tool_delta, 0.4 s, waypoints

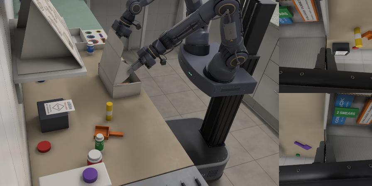R -70 650 1299, -41 88 -23, 55 4 -83, 2. L 29 671 1093, -71 67 -22, 27 -4 -96, 2. Base. Camera 826, 6 59 81, 99 -11 0

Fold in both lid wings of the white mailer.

R525515508507475524498 L523485502485475481498 B500500500
